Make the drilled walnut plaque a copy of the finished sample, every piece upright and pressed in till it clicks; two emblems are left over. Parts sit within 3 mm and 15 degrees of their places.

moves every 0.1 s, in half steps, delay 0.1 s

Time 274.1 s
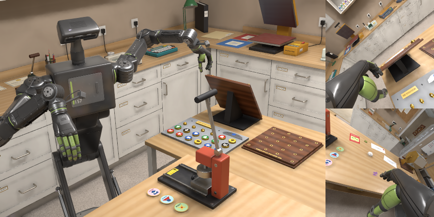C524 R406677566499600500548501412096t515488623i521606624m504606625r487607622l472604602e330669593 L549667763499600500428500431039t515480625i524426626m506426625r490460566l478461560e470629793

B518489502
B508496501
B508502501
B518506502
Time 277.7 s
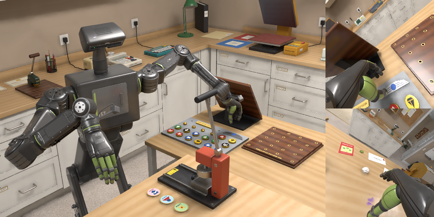C524 R443677530499600500551500414096t515488623i521606624m504606625r487607622l472604602e366669551 L586730727499600500430499429039t515480625i524426626m506426625r490460566l478461560e515643751

L499540497
L498522499
L497508501500502500500
hold
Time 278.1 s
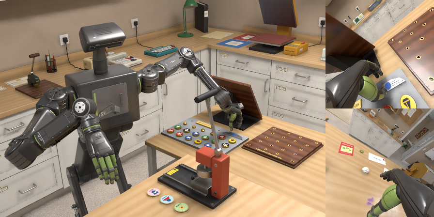C524 R443677530499600500551500414096t515488623i521606624m504606625r487607622l472604602e366669551 L586739726499600500430499429039t515480625i524426626m506426625r490460566l478461560e520645748

hold
hold
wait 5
L497508498
L495522497
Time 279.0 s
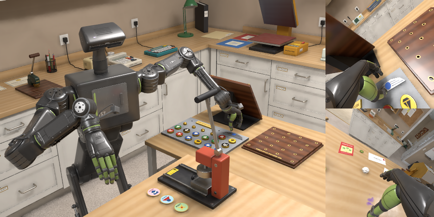C524 R443677530499600500551500414096t515488623i521606624m504606625r487607622l472604602e366669551 L586739726499600500429499429039t515480625i524426626m506426625r490460566l478461560e520645748

L496528495e510514494
L497526496499498497500
L497520498
L496512500500500500500
